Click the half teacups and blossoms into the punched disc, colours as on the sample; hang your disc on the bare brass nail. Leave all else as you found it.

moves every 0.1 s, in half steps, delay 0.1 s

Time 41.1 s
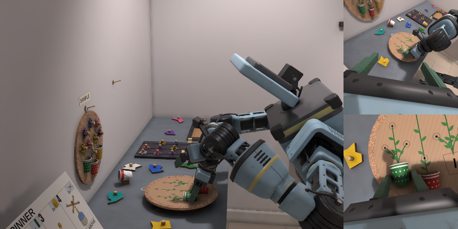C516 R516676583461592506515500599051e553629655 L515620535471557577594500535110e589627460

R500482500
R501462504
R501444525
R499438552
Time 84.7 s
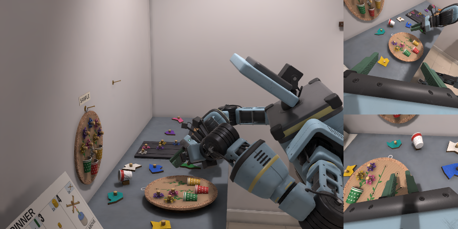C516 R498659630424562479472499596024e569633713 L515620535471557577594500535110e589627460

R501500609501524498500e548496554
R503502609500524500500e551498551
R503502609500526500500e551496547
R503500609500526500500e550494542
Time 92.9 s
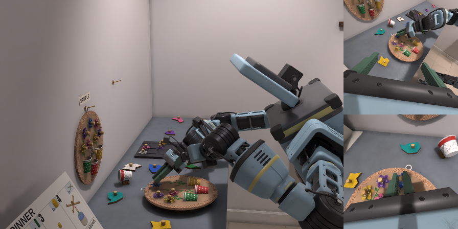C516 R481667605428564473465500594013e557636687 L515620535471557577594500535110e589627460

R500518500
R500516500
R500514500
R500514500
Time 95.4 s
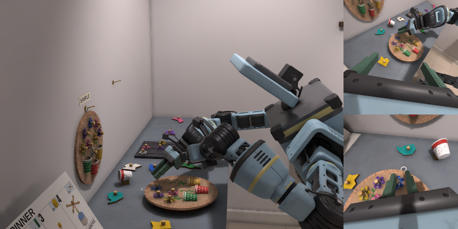C516 R479663611427564474467500594023e558635690 L515620535471557577594500535110e589627460

R480478607499514502503e525482562
R480490609499516502500e528490559
R479498611499520502500e528498552
R481502613500522500500e529500548
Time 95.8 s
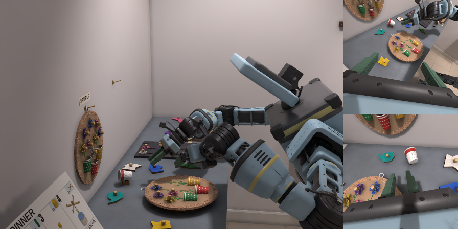C516 R475659635424563483477500597026e563632703 L515620535471557577594500535110e589627460

R481500613502522501500e527500542
R479498613501522502500e528498540
R481500613499522502500e528498538
R481500611499522502500e526498533
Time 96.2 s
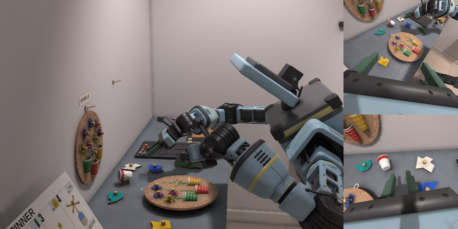C516 R471659659422562496494499600026e569631713 L515620535471557577594500535110e589627460

R481500611499524502500e523498528
R481500613501524502500
R481498613501522502500
R481502611499520502500
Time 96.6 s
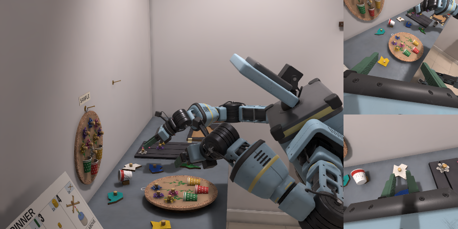C516 R467659684421561509511500599026e574631719 L515620535471557577594500535110e589627460

R482506609499520502500
R482512609499518502500e508500509
R483522606502516501500e507500506
R487542592502514501500e504512501
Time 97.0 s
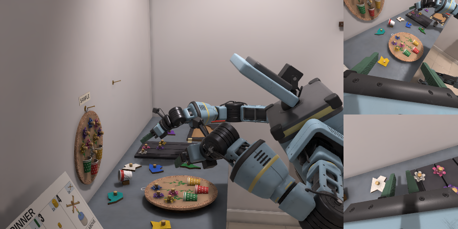C516 R462661708422560520525500597026e577632722 L515620535471557577594500535110e589627460

R490558568500510500500e501524496
R493554538e501520496
R498542512
R499522502
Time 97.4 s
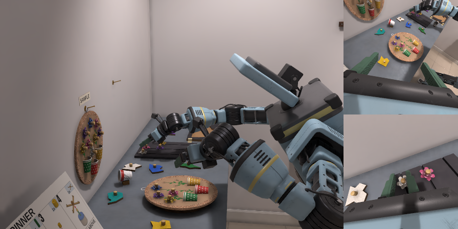C516 R460672721424560525531500595026e578635722 L515620536471557577594500535110e589627460

R500508500
hold
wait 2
R500508500500500500494
R500514500
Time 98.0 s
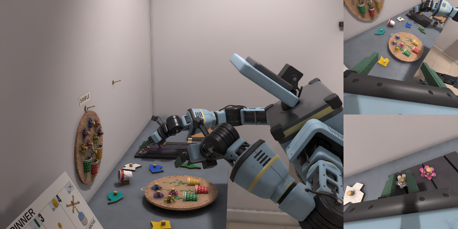C516 R460674721424560525531500595026e578636722 L515620535471557577594500535110e589627460

R500514500
R500510500501500502500
R500506500
hold
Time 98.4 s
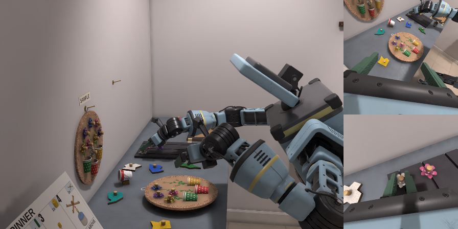C516 R460676721423559525531500595020e578638722 L515620535471557577594500535110e589627460

hold
R500500500500500500492
hold
hold
hold
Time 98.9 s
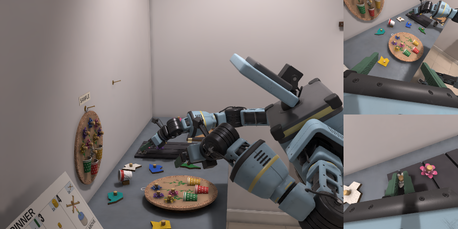C516 R460677721423559525531500595013e578638722 L515620535471557577594500535110e589627460

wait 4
R500480500
R501458496
R506436479500498500500
R518430455500494500500
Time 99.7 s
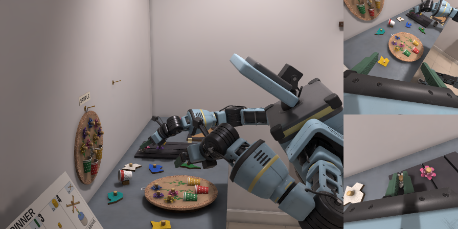C516 R460672720423559525531500595013e578636722 L515620535471557577594500535110e589627460

R528442427500488500500
R536462408500484500500e511482514
R539482399501482498500
R540492395498480499500
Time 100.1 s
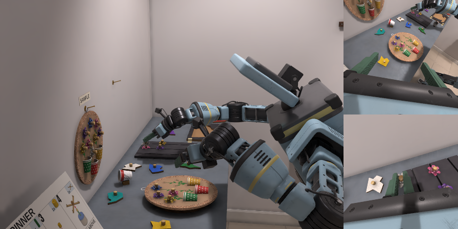C516 R466660706421559519523500597013e580632725 L515620535471557577594500535110e589627460

R542500394498480499500
R542500394500478500500
R540500393500476500500e493500494
R540500395500476500500e490498491
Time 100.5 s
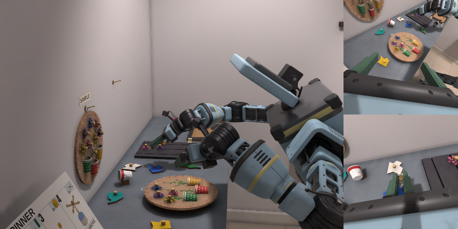C516 R476659683419559506508500600013e581633726 L515620535471557577594500535110e589627460

R542500394500476500500e487502488
R542502394498476499500e482504482
R542500394498476499500
R542498394500476500500
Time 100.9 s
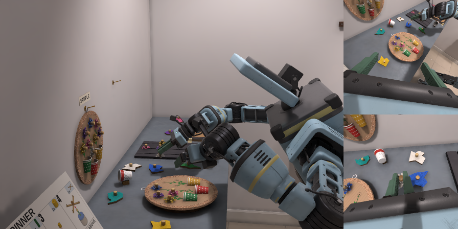C516 R485659660420559492490500599013e578633723 L515620535471557577594499535110e589627460

R544500394500476500500
R544500394500478500500e471502466
R542500394500478500500e467502459
R542500394500480500500e464504454
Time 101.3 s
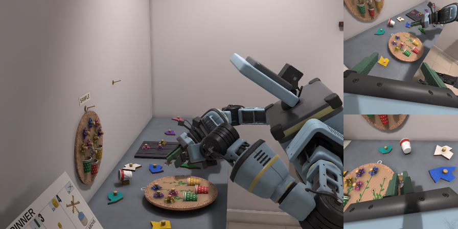C516 R494659637422559478473500596013e573634716 L515620535471557577594500535110e589627460

R544506394499482498500e465508450
R544508396498482499500e467508444
R540516403500486500500
R535526417500490500500
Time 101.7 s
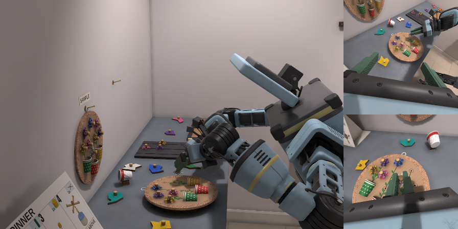C516 R504660613426559467459500591013e565636705 L515620535471557577594500535110e589627460

R525532445
R512532472
R505520491
hold
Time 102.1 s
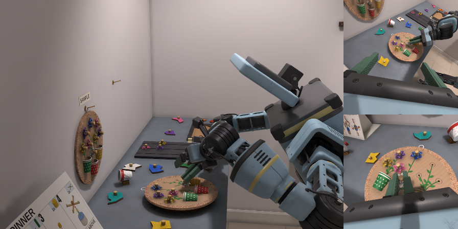C516 R509666600428559464455500589013e561641696 L515620535471557577594500535110e589627460

hold
R500502500
R500508500
R500516500
R500516500
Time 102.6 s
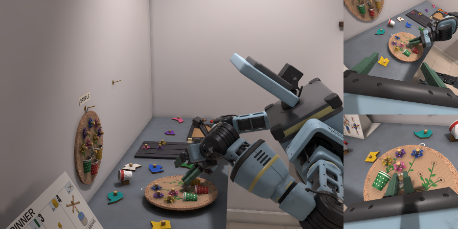C516 R510668600428559464455500589013e562642696 L515620535471557577594500535110e589627460

R500514500
R500512500
R500514500
R500516500
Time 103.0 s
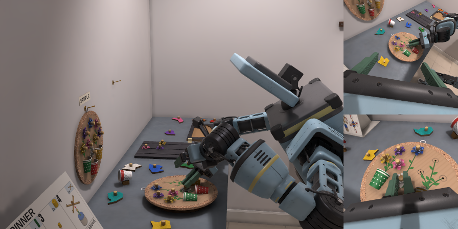C516 R510671600428559464455500589013e562644696 L515620535471557577594500535110e589627460

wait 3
R500514500
hold
hold
R500510500
R500504500
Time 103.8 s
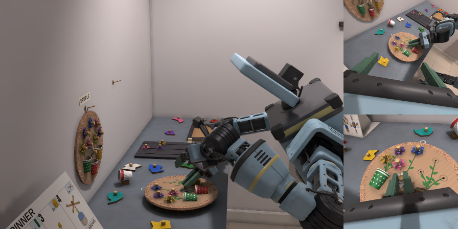C516 R510671600427558463455500589013e563645696 L516620535471557577594500535110e589627460

hold
R500502500501500498510
hold
hold
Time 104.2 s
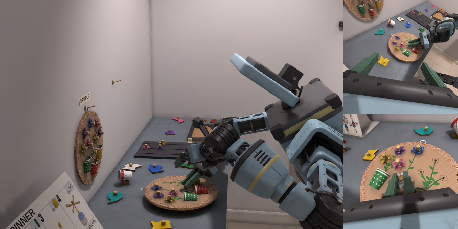C516 R510671600427558464455500589022e562645696 L516620535471557577594500535110e589627460

hold
R500500500
R499484504
R497464516
R493450544500504500500
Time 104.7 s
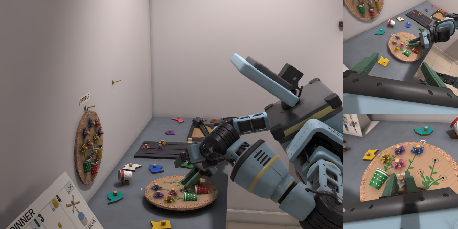C516 R510670600428559464455500589023e562644696 L515620535471557577594500535110e589627460

R486450573500508500500e517462555
R481464597500512500500e530468567
R480478609501516498503e541478573
R481490613501518498500e546488568
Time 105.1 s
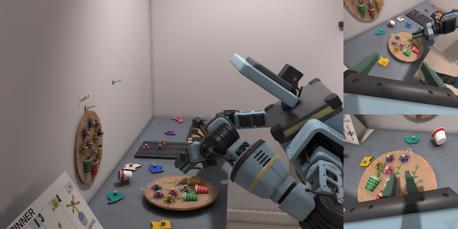C516 R507660615426559468460500592023e566637707 L515620535471557577594500535110e589627460

R481498611500520500500e549496561
R481500611500522500500e550494557
R479500613502522501500e549490552
R480502615502524501500e549494546
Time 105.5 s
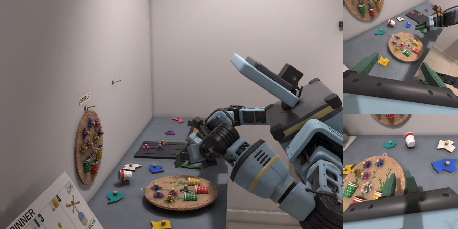C516 R503659639422559479474501597026e577635721 L515620535471557577594500535110e589627460

R481502613500526500500e546494541
R481500613500526500500e542492534
R481500613501524498500e543492532
R482500614500526500500e541492529
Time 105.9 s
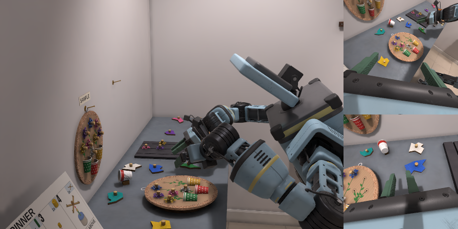C516 R499659664420559494493500600026e587634730 L515620535471557577594500535110e589627460

R482502614500526500500e535490523
R482500616500526500500
R482500614500526500500
R482502614501526498500
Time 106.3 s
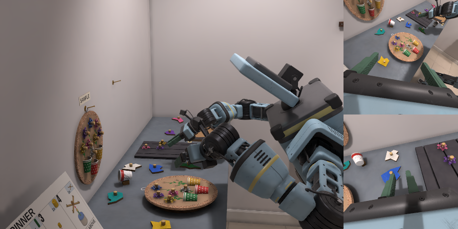C516 R494659690420559509512501599026e595632736 L515620535471557577594500535110e589627460

R482500614502524499500
R483500612502524501500e516490509
R484500614500524500500
R483500612500522500500
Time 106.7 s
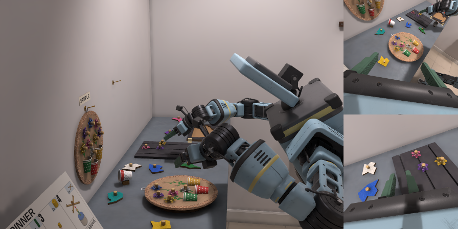C516 R491659715424560524530500595026e600631738 L515620535471557577594500535110e589627460

R485504612500520500500
R484510610500520500500
R484520608502518501500
R487540590502514501500e493506496
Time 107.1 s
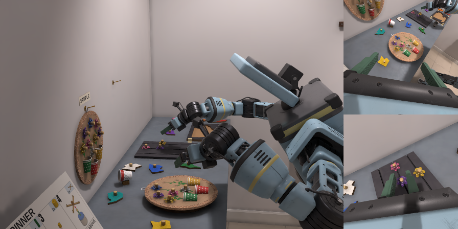C516 R487660739429560536545500589026e601631739 L515620535471557577594500535110e589627460

R491554572500510500500
R494552542
R498544514
R499524502
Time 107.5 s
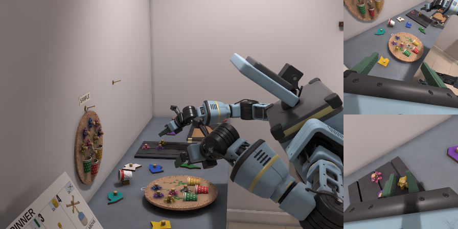C516 R485670755432560541552500586026e599633738 L515620535471557577594500535110e589626460

hold
hold
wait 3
R501500498
hold
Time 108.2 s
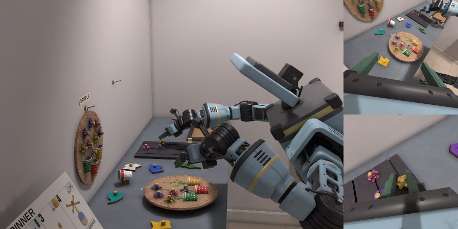C516 R485673756432560541552500586026e599635737 L515620535471557577594500535110e589626460

hold
R500500500
hold
R500502500500500500494
R500508500
R499514502500502500500
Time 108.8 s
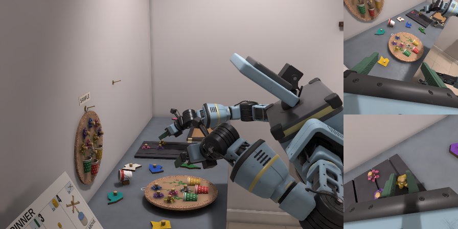C516 R485673755431560541552500586021e599635737 L515620535471557577594500535110e589626460

R499516502
R500514500
R500508500
hold
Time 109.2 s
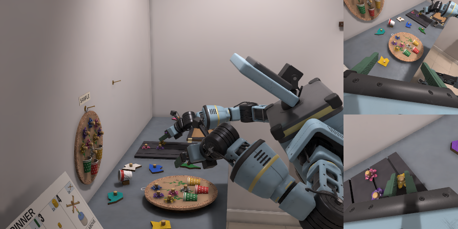C516 R485676756432560542552500585020e599636737 L515620535471557577594500535110e589626460

hold
R500500500500500500492
hold
hold
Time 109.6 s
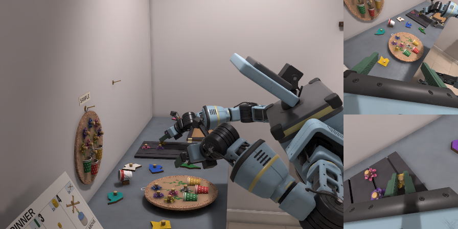C516 R485676756432560542552500585013e599636737 L515620535471557577594500535110e589626460

hold
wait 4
R500480500
R499458496
R501436475500496500500
